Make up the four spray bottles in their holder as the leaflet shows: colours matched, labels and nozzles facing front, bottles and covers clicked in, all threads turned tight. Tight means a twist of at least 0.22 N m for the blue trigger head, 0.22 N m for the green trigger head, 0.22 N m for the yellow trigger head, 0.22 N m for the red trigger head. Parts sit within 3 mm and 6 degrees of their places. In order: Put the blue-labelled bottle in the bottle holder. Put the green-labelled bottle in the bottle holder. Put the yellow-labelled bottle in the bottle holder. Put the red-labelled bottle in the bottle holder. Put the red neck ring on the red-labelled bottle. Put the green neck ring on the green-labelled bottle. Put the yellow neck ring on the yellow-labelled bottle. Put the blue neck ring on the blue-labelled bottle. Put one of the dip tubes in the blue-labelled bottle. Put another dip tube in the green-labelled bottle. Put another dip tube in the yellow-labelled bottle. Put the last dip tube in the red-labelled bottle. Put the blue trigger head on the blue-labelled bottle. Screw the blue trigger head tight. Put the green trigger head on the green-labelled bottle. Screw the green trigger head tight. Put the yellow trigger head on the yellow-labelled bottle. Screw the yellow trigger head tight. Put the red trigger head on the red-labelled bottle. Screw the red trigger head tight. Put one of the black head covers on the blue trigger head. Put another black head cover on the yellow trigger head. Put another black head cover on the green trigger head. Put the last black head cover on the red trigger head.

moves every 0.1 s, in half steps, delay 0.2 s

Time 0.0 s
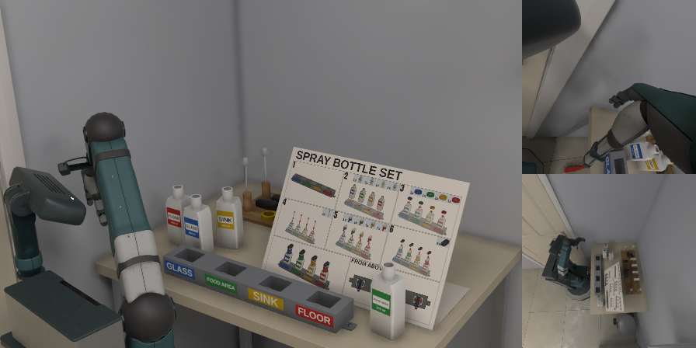C522 R408672633501600500462500593096t515488623i521606624m504606625e444689555

hold
R500498500
R500494500e500494500
R500486500e501486498
R500480500e501478498
R500472500e501472498
R500466500e501466498
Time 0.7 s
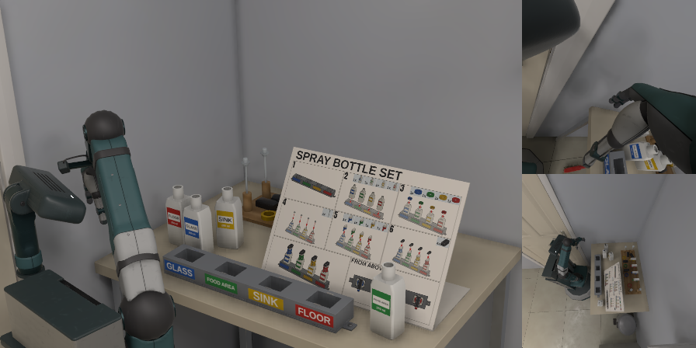C522 R408671633501600500462500593096t515488623i521606624m504606625e444688555

R500460500e501460498
R500456500e499456502
R500448500e497456508
R500446500e495456511
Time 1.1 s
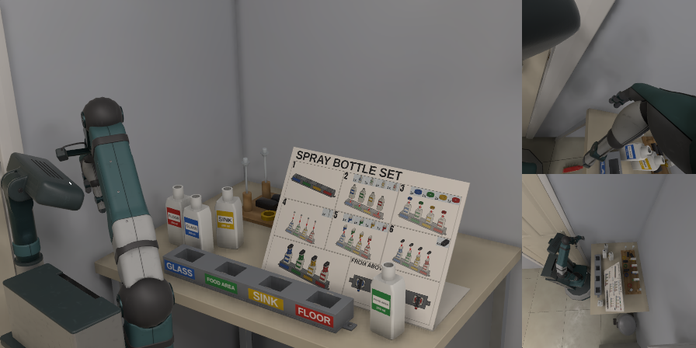C522 R408664633501600500462500593096t515488623i521606624m504606625e444680555

R500452500e498458506
R500458500e500458500
R501460498e502458497
R500460500e501458498
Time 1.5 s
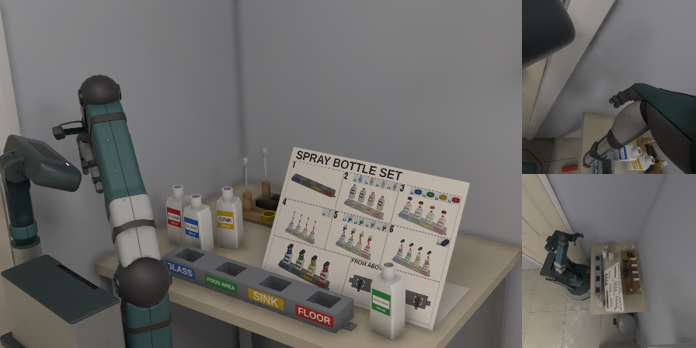C522 R408653633501600500462500593096t515488623i521606624m504606625e443671557

R500458500e500458500
R500456500e499458502
R500458500e500458500
R500460500e501458498
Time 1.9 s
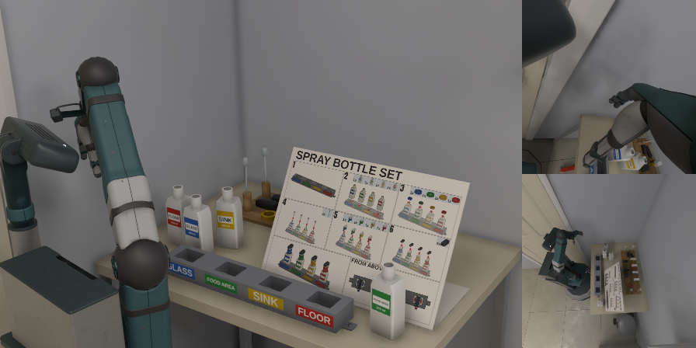C522 R408644633501600500462500593096t515488623i521606624m504606625e443662557

R500458500e500458500
R501458498e500458500
R500458500e501458498
R500456500e500456500
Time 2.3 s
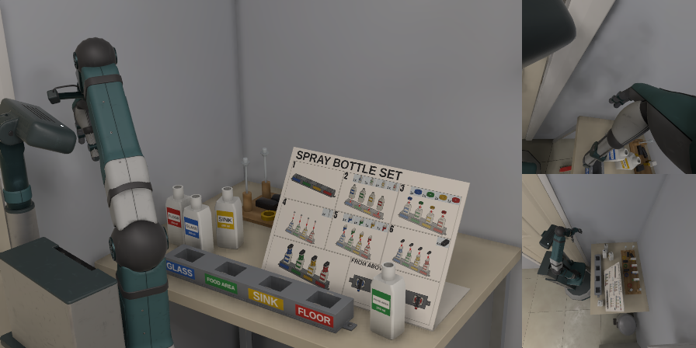C522 R408635633501600500462500593096t515488623i521606624m504606625e443653557

R500456500e500456500
R500458500e501458498
R500456500e500458500
R500456500e500458500
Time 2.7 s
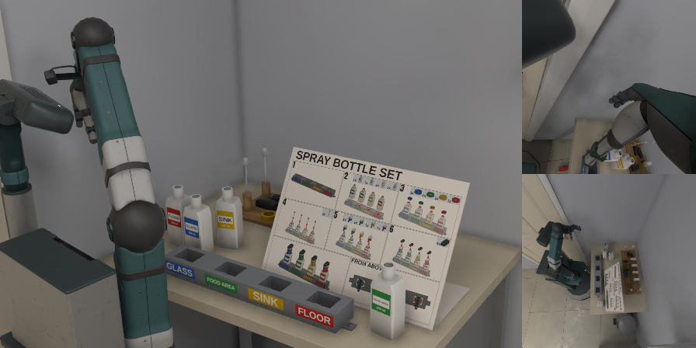C522 R408626633501600500462500593096t515488623i521606624m504606625e443644557

R500458500e501458498
R501456498e500458500
R500458500e500458500
R500460500e501458498
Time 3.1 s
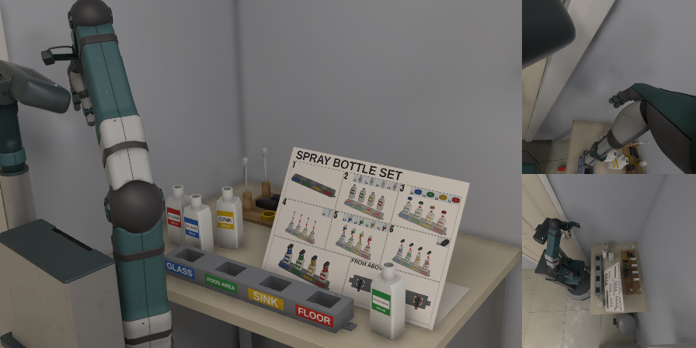C522 R408618633501600500462500593096t515488623i521606624m504606625e443635557

R500458500e500458500
R500458500e500458500
R500458500e500458500
R500460500e501458498
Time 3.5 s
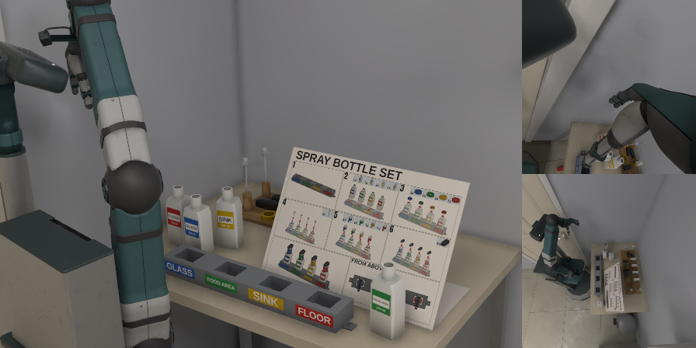C522 R408608633501600500462500593096t515488623i521606624m504606625e443626557

R500458500e501458498
R500456500e500456500
R500456500e500456500
R500458500e500458500
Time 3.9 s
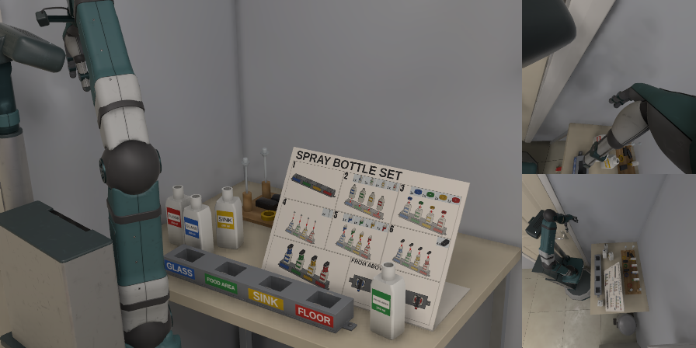C522 R408599633501600500462500593096t515488623i521606624m504606625e443617557

R500458500e500458500
R500456500e500458500
R500456500e500458500
R501458498e500458500
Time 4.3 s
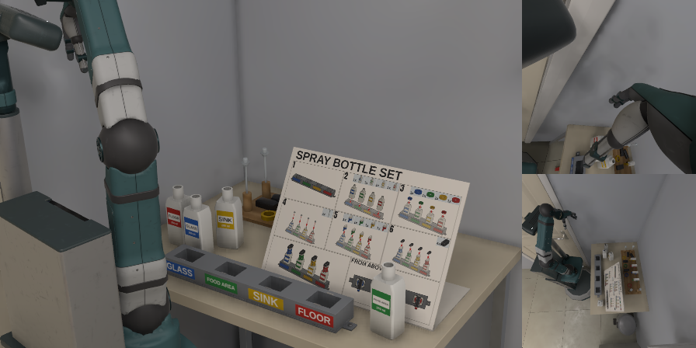C522 R408590633501600500462500593096t515488623i521606624m504606625e443608557

R501460498e501460498
R500462500e502460497
R500466500e503460492
R500474500e505464489
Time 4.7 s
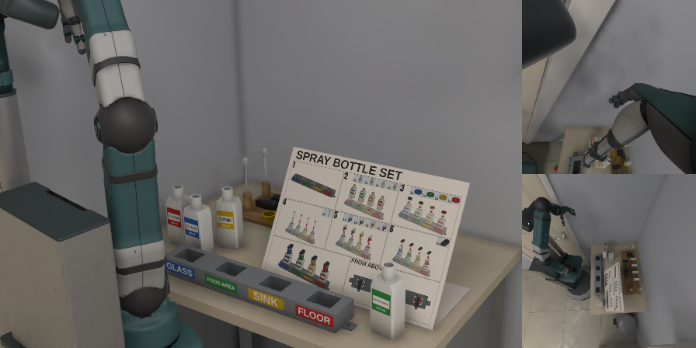C522 R408582633501600500462500593096t515488623i521606624m504606625e443599557

R500480500e503474492
R500486500e501486498
hold
hold
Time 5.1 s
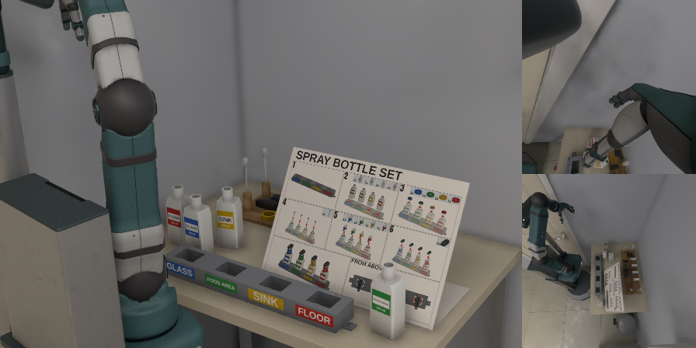C522 R408576633501600500462500593096t515488623i521606624m504606625e444592555

hold
R500496500
R500490500e500490500
R500480500e501480498
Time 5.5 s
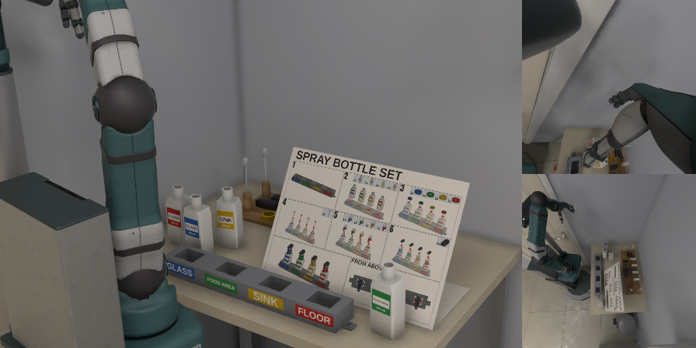C522 R408575633501600500462500593096t515488623i521606624m504606625e444591555

R500470500e501468498
R500460500e500462500
R500452500e497456505
R500446500e496454509
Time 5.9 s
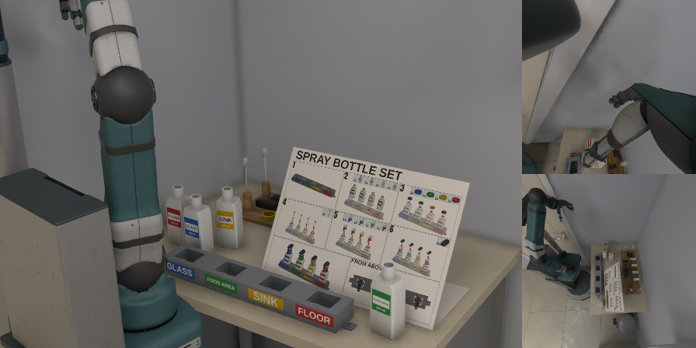C522 R408570633501600500462500593096t515488623i521606624m504606625e444588555

R500448500e497454508
R500454500e499456502
R501458498e500458500
R501460498e501460498
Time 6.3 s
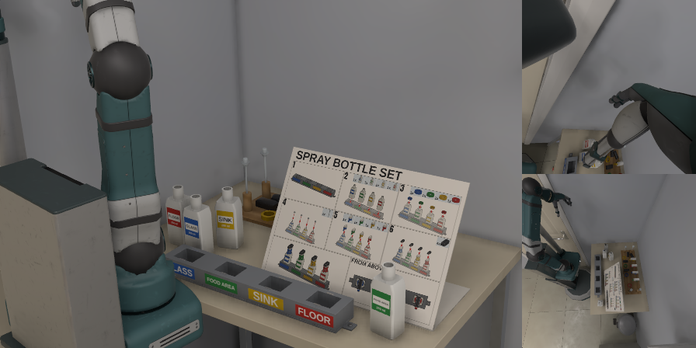C522 R408559633501600500462500593096t515488623i521606624m504606625e443578557

R500458500e500458500
R500456500e499456502
R500458500e500458500
R500458500e499458502
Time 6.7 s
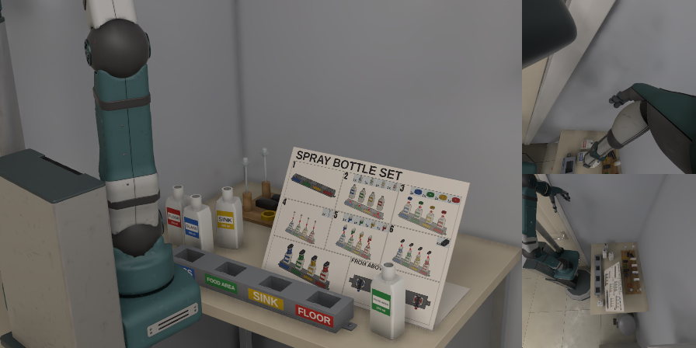C522 R408550633501600500462500593096t515488623i521606624m504606625e443569557

R500458500e500458500
R500458500e501458498
R500458500e501458498
R500458500e501458498
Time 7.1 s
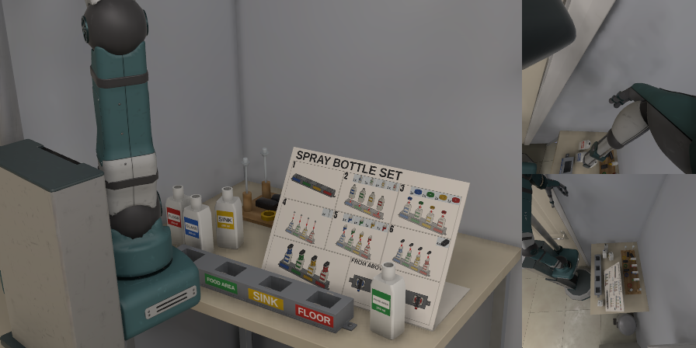C522 R408542633501600500462500593096t515488623i521606624m504606625e443560557

R500458500e500456500
R500458500e500458500
R500456500e500458500
R500458500e500458500
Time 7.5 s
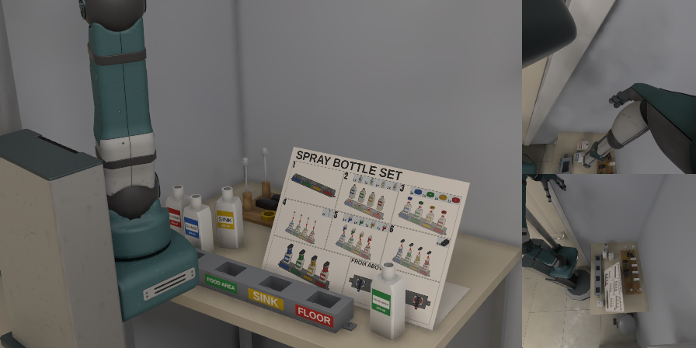C522 R408532633501600500462500593096t515488623i521606624m504606625e443551557

R500460500e501458498
R501466498e503460492
R501476498e505466489
R502488501e503480492
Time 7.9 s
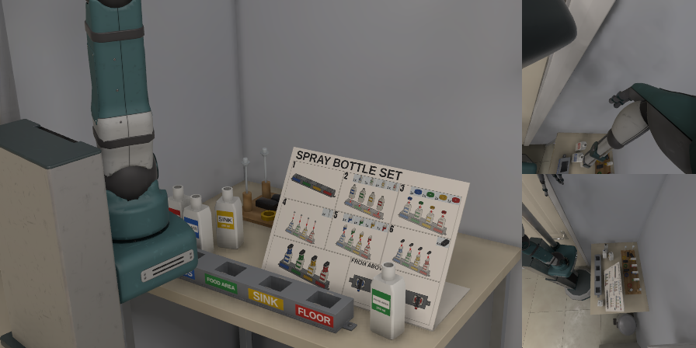C522 R408524633501600500462500593096t515488623i521606624m504606625e443542557

hold
R500498500
hold
hold
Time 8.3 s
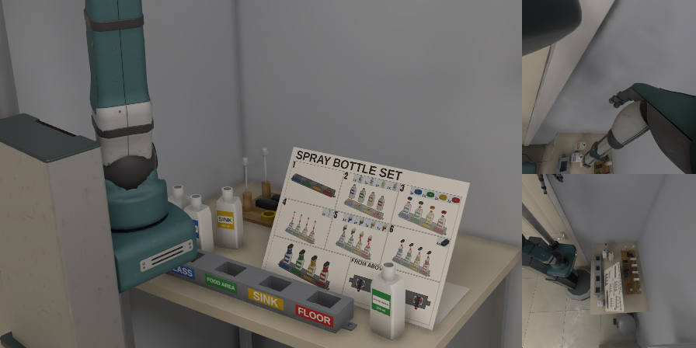C522 R408522633501600500462500593096t515488623i521606624m504606625e444538555

R504500501498502499500
R517510507492508497500
R534524513484516494500
R560548521476528493500
R582572526473538494500
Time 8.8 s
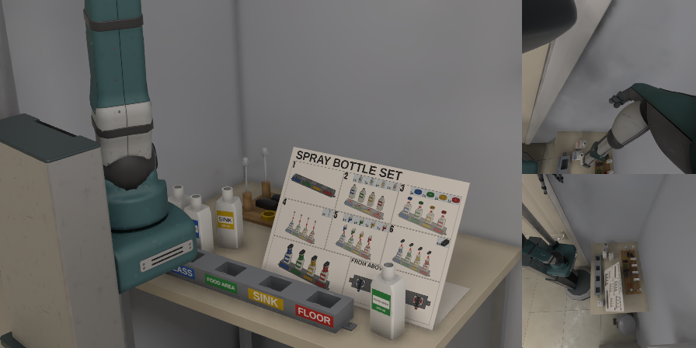C522 R410522634501600498464502593096t515488623i521606624m504606625e443538555

R594588529473542494500
R602594527473542497500
R604596528475540498500
R605598527478540500500
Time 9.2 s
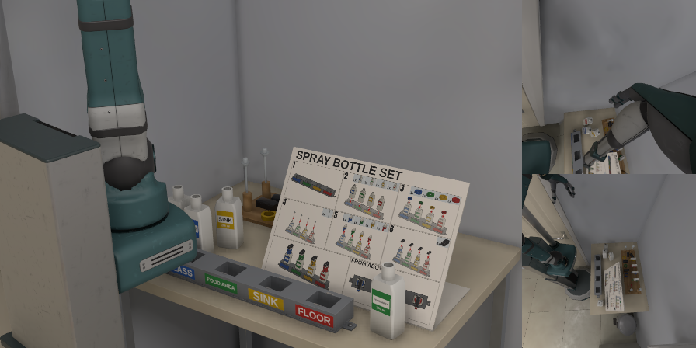C522 R424536637502598479488521597096t515488623i521606624m504606625e440538554

R604600524483538501500
R606600521487536501500
R605600520494534501500
R603600518501534498500
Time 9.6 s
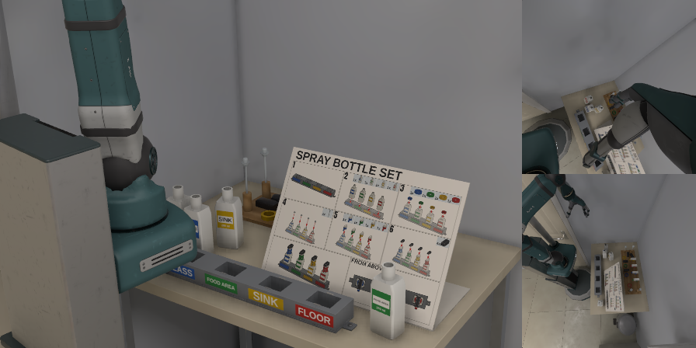C522 R443556642492593464516537592096t515488623i521606624m504606625e435538555

R601598517509532497500
R601598517516528494500
R600598516521526490500
R597598517522524488500
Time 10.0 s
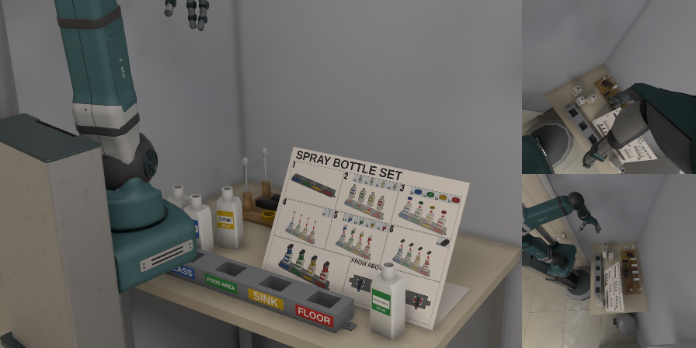C522 R462577647483592466538538584096t515488623i521606624m504606625e432537557

R593596516523522487500
R585592516524520485500
R577586515523516484500
R566578513520512484500
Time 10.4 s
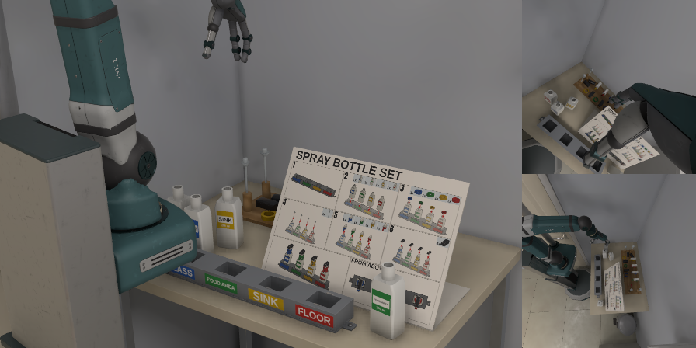C522 R481598651485597482555524580096t515488623i521606624m504606625e430537560

R552568508518510488500
R540560508514508490500
R528550504511506491500
R519540503509504494500
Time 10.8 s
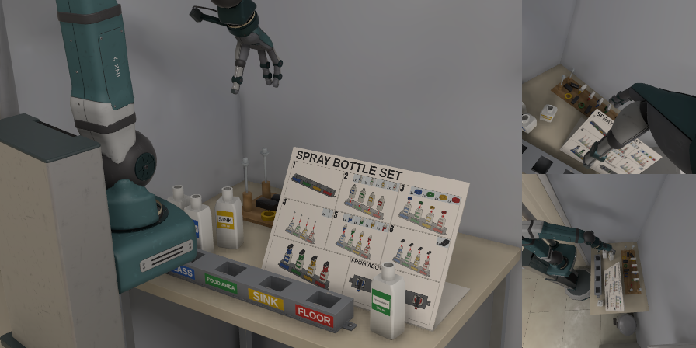C522 R495615655492600497564508576096t515488623i521606624m504606625e432537564

R512526501505502496500
R506516499
R503508499
hold
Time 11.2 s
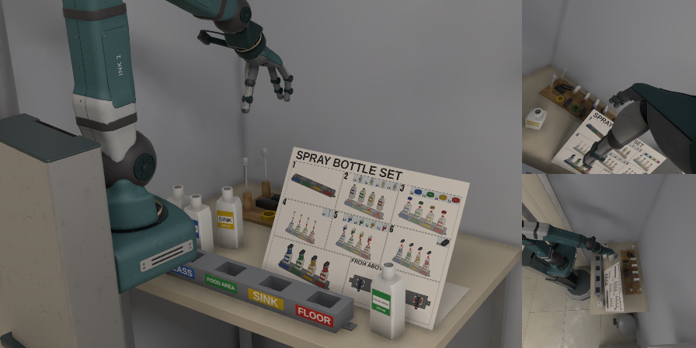C522 R499623656496600503567500575096t515488623i521606624m504606625e434536567

hold
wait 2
B500500503
B498500513
B496500528
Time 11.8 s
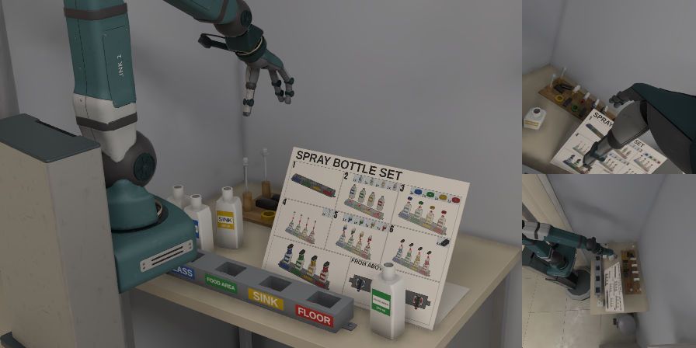C522 R499624656497600503567500575096t515488623i521606624m504606625e434536567

B495500543
R497500500 B494500555
R499500502 B492500565
B491499571
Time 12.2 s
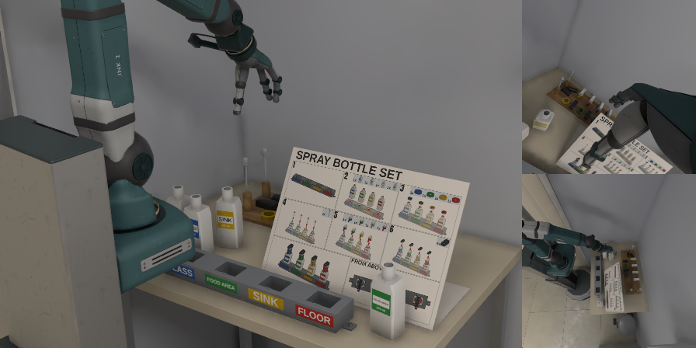C522 R491624660497600503561500579096t515488623i521606624m504606625e433536567

B491499575
B491499576
B491499573
R500500500 B491499568
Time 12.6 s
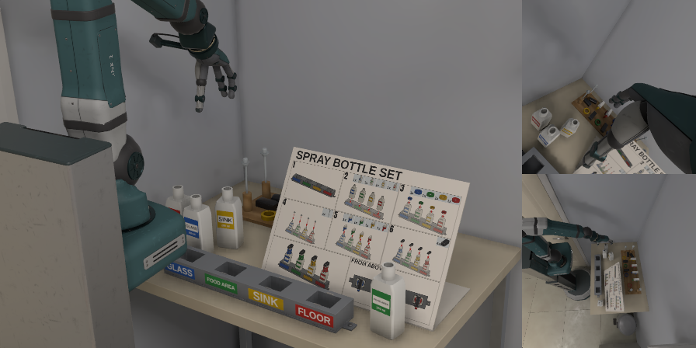C522 R471624667496600502546500589096t515488623i521606624m504606625e429536565

B492500559
B494500548
B496500535
B498500521
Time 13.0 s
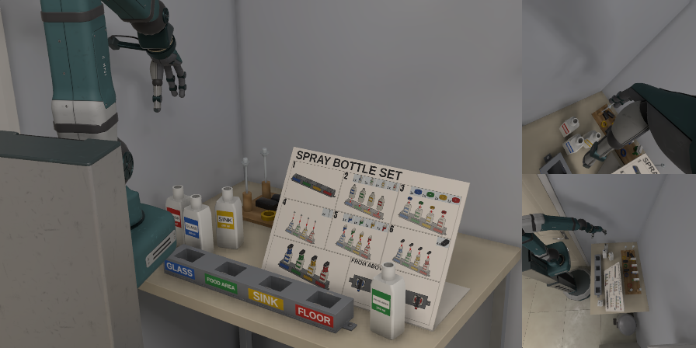C522 R443624671496600501525500597096t515488623i521606624m504606625e426536563

R502500499 B498500505
B493500488
R502500499 B484500469
R501498497 B475501453
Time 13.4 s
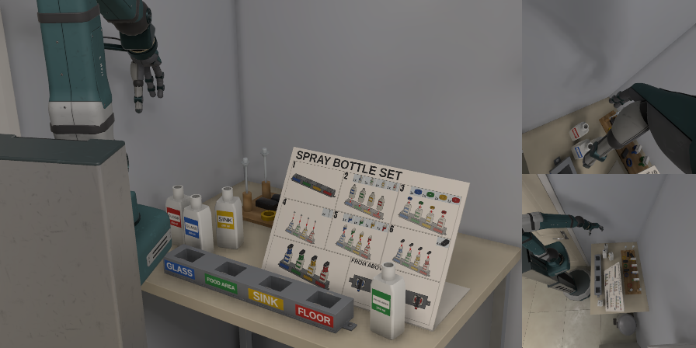C522 R434624671496600501518500598096t515488623i521606624m504606625e425536562

R500498496 B468502440
R502500499 B464502433
B463502432
B464502435
